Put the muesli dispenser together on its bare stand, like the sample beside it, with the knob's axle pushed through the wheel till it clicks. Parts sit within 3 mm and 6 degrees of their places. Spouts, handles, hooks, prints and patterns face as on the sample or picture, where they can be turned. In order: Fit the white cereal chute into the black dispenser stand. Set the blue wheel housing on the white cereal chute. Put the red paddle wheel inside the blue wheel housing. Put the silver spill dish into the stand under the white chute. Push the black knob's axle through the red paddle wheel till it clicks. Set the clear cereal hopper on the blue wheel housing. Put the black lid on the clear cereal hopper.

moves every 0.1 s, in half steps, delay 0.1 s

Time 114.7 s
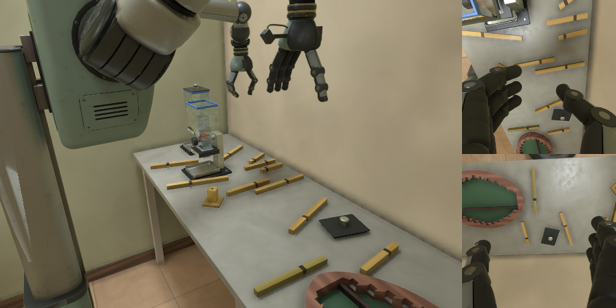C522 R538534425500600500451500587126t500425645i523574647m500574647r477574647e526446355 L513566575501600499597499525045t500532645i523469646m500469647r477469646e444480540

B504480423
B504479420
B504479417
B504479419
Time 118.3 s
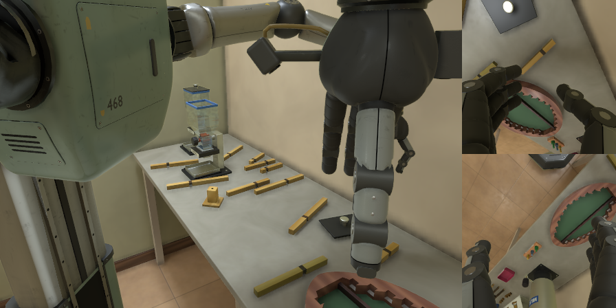C522 R526534308501600500528500596126t500425645i523574647m500574647r477574647e465446265 L604600453503599490598495482045t500533645i523469646m500469647r477469646e536497478

L471580551492476500500
L471580553492476500500
L473578551492478502500
L473580551492476502500
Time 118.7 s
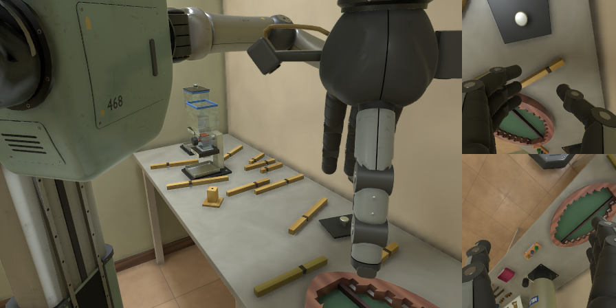C522 R526534308501600500528500596126t500425645i523574647m500574647r477574647e465446265 L598617465504599485600496500045t500533645i523469646m500469647r477469646e531507486

L473578547492476502500e492540506
L475574546494478502500
L479568538494482502500
L481556528494484502500
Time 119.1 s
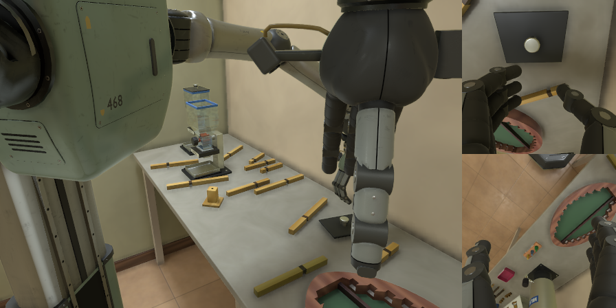C522 R526534308501600500528500596126t500425645i523574647m500574647r477574647e465446265 L593635475505598480599499517046t500533645i523469646m500469647r477469646e528516488

L488540518496488500500
L494518510
L496502502500498500500
hold
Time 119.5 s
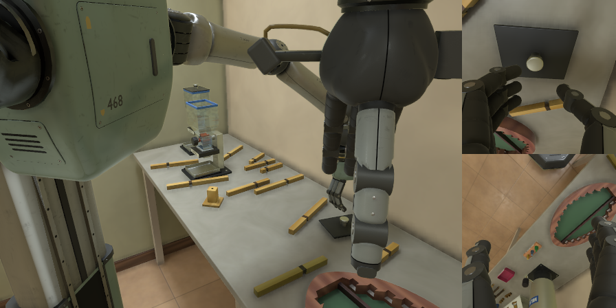C522 R526534308501600500528500596126t500425645i523574647m500574647r477574647e465446265 L591642479506597478597500524046t500533645i523469646m500469647r477469646e527522487

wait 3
L498498498
hold
L498496498
hold
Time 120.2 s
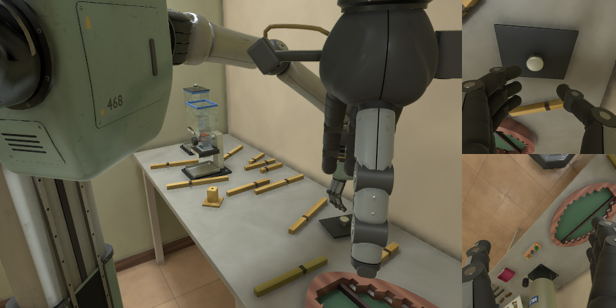C522 R526534308501600500528500596126t500425645i523574647m500574647r477574647e465446265 L591642479505597478597500524046t500533645i523469646m500469647r477469646e527522487

hold
hold
L494514500
L490530500
L486544502
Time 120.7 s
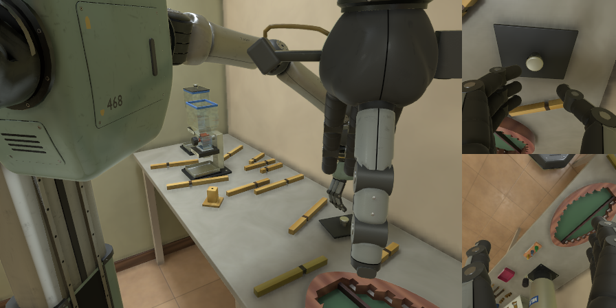C522 R526534308501600500528500596126t500425645i523574647m500574647r477574647e465446265 L591643479505597478597500524046t500533645i523469646m500469647r477469646e528523486

L488548504
L492544502
L494532498
L496516498
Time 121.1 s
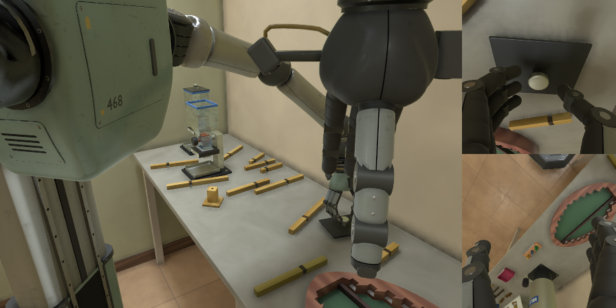C522 R526534308501600500528500596126t500425645i523574647m500574647r477574647e465446265 L589653480505597478597500524046t500533645i523469646m500469647r477469646e528531482

hold
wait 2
Lt500498500i500502500m500502500r500501500
Lt500495500i500505500m500505500r500505500
Lt500492500i500508500m500509500r500508500
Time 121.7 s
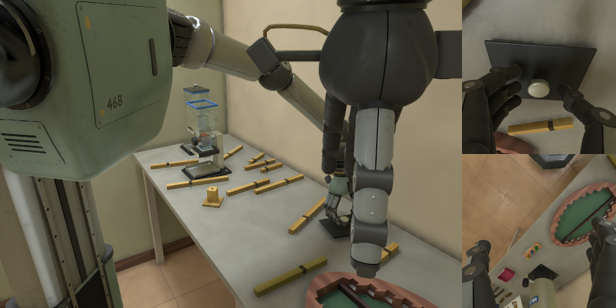C522 R526534308501600500528500596126t500425645i523574647m500574647r477574647e465446265 L589656480505597478597500524045t500532645i523469646m500470647r477469646e528533481

Lt500489500i500510500m500511500r500511500
Lt500488500i500511500m500512500r500512500
Lt500488500i500512500m500512500r500512500
Lt500498499i500500499m500501499r500499500
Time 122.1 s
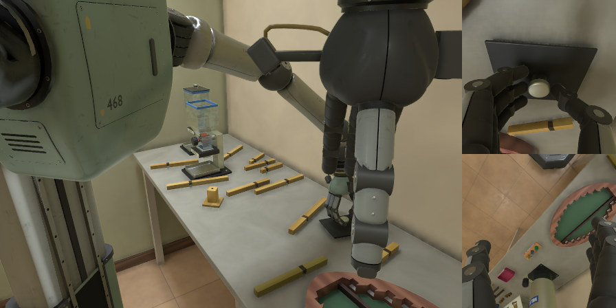C522 R526534308501600500528500596126t500425645i523574647m500574647r477574647e465446265 L589656480505597478597500524026t500523645i523480647m500479647r477480647e528533481

Lt500495497i500499499m500504497r500499499
Lt500491495i500500498m500507496r500500498
Lt500489495i500503499m500509497r500503498
L496492500t500489496i500504499m500510497r500504499
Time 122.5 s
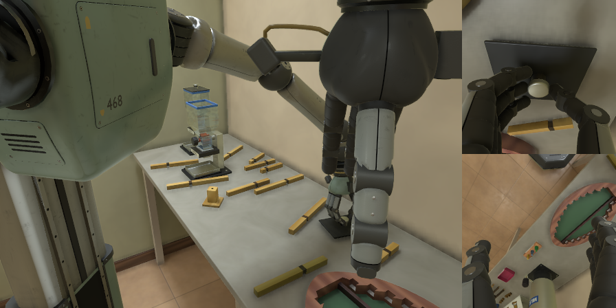C522 R526534308501600500528500596126t500425645i523574647m500574647r477574647e465446265 L589656480505597478597500524025t500521644i523483645m500479647r477483646e528533481

L496476500500498498500t500490497m500511497
L494456502500496500500
L484430510502488502500m500513497
L472414517504478502500i500501500m500514496r500501500
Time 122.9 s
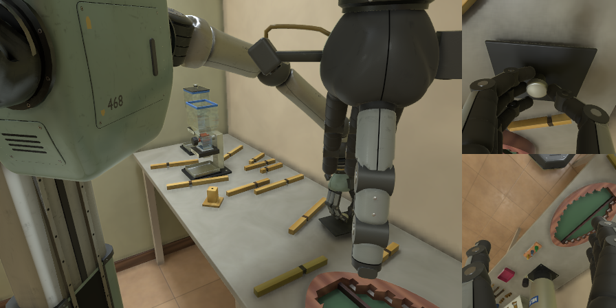C522 R526534308501600500528500596126t500425645i523574647m500574647r477574647e465446265 L589652480506597478597500525024t500519644i523486645m500477647r477486645e527529485

L457410529504472502500
L447412539502472504500
L441416545502472504500
L437422547502470504500
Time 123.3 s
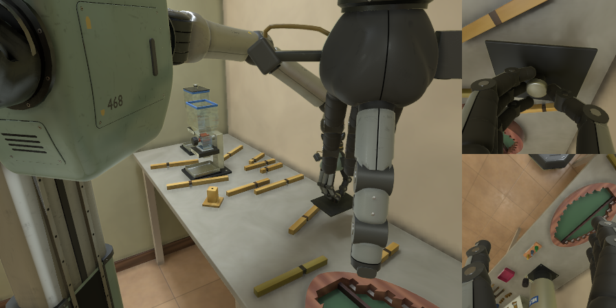C522 R526534308501600500528500596126t500425645i523574647m500574647r477574647e465446265 L581633486508598482590500543024t500518644i523487645m500477648r477487645e515515500

L435428547502470504500
L433430549502470504500
L431432553502470502500
L431436553502470502500
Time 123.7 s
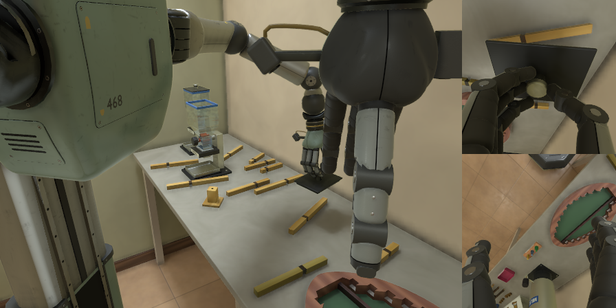C522 R526534308501600500528500596126t500425645i523574647m500574647r477574647e465446265 L568617497510599486578501562024t500518644i523487645m500477648r477487645e496508512

L429436553500470502500e412498524
L427438555500470502500
L427442555502472502500
L425442557502470502500
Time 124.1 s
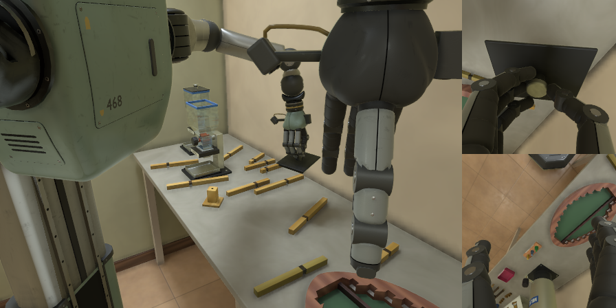C522 R526534308501600500528500596126t500425645i523574647m500574647r477574647e465446265 L553604509512599489562501578024t500518644i523487645m500477648r477487645e475507519

L427444555500470502500t500492498i500501500m500515495e424474503
Re504500502 L425446557502470500500e428454499
L425448559502470500500e430444495
L423448561502470500500e432444489
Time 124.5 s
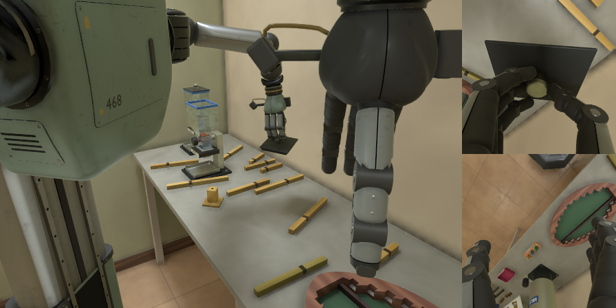C522 R526534308501600500528500596126t500425645i523574647m500574647r477574647e465446265 L537592522513599494543500590024t500519644i523488645m500477647r477487645e457502519

L423450559500472500500e436446485
L423452559500472500500e438456483
L421452560500470498500e440468481
L421458560500470498500
